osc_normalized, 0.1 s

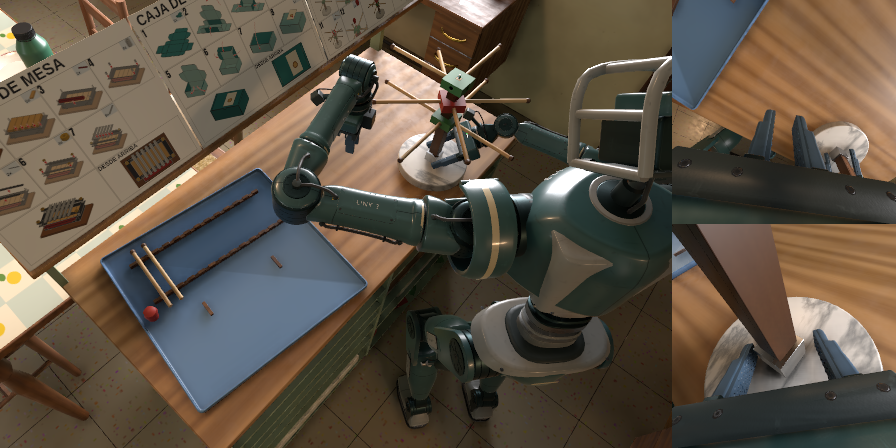R 497 119 860, 3 85 -52, 100 -4 0, 67. L 387 382 1048, -1 -2 -100, 89 -46 0, 22. Base. Camera -382 544 1916, 53 -10 -84, -11 -99 4

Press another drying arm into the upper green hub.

[0.000, 0.000, 0.000, 0.000, 0.000, 0.000, -0.21, -0.071, 0.120, -0.060, -0.022, 0.006, 0.208, 0.61, 0.000, 0.000, 0.000]
